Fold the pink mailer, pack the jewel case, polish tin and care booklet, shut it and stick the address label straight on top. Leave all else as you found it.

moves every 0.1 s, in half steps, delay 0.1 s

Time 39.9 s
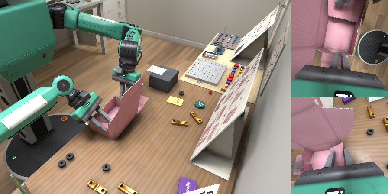C539 R466642385566573482460514410030e362625335 L475643426488597478410499544012e477612528

R500532500
R498522496
R496508493501502502490
R496498491
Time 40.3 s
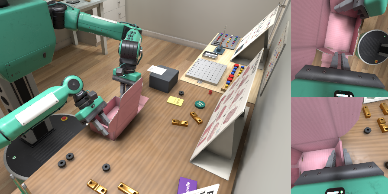C539 R466649384560574470455500411018e367625338 L475643426488597478410499544011e477612528

R495494494500500500492
hold
R499498498
hold
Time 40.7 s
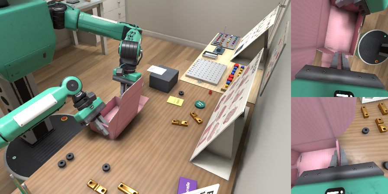C539 R465648383560574470454500411008e366625337 L476643426488597478410499544011e477612528

hold
R498512501
R497526504
R497528504
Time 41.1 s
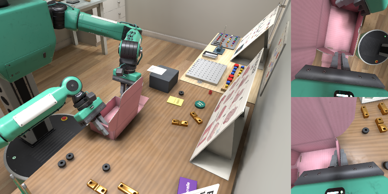C539 R465650383560574469454500411008e365626337 L476643426489597478410500544010e477612528

R499524503
R499522503
R499524503
hold
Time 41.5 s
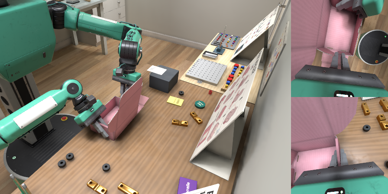C539 R465652383559575470454500411008e365626337 L475643426489597477410500544010e477612528

R501520502497498499503
R501518502496498497503
R501518502498500496495
R500518500498500496495
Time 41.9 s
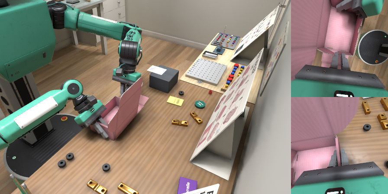C539 R465652383558576470454500411007e365626337 L475643426489597477410500544010e477612528

R501518502498498496504
hold
hold
hold
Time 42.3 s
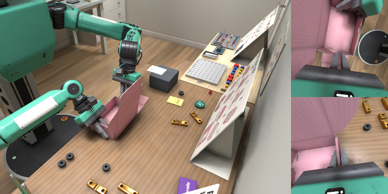C539 R465652383558576471455501411010e365626337 L475643426489597477410500544010e477612528

hold
hold
R502516499495502494503
hold
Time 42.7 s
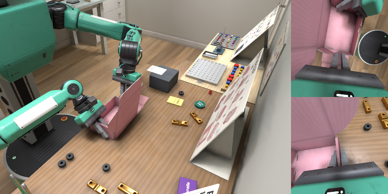C539 R465652383558576471455501411011e365626337 L475643426489597477410500544010e477612528

R503518501496500495495
hold
hold
R502508499497500495497 L509496500497502481500
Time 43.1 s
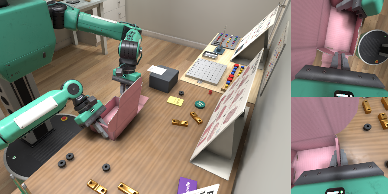C539 R465652383558576471455500411008e365626337 L475643426489597478410500544010e477612528

R500498500 L516478501493502468503
R501496502 L521484516488502479500
L520506532485502496533
L511544526485500505500
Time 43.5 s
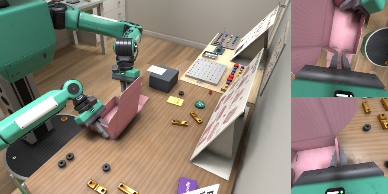C539 R465652383559575470455500411006e365626337 L479641428502596471412515544023e477612536

R501500502 L500568504487500506516
L489550483489502505500e491528504
L482516469493502504494
L475500459499500498500
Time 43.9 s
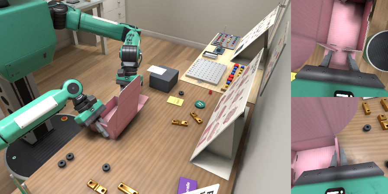C539 R465652383559575470455500411006e365626337 L479652428497593463411515544050e475618539

L473498453503498496503
L474498457505500497500
L479498466505500497525
L488498479
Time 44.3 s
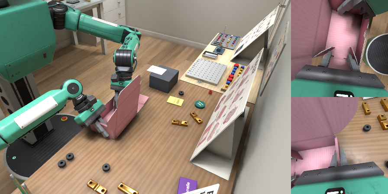C539 R465651383559575470455500411006e365626337 L475652420498594465411515544052e476618530

hold
hold
L503500510500500500494
L522498545498500501500
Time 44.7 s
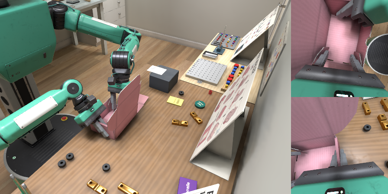C539 R465651383559575470455500411006e365626337 L473652417499594466411515544072e476617527

L540492585498500505490
L533480604502494517472
L513468598502482526468
L494474570494460525500e485492579
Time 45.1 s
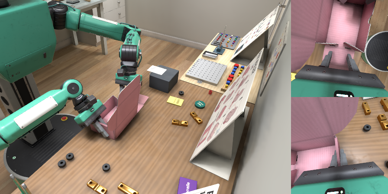C539 R465651383559575470455500411006e365626337 L480649435493594465409508540029e474616547

L484486544487438520493
L481492529485428514500
L482496522483426511493
L484498521482428509500
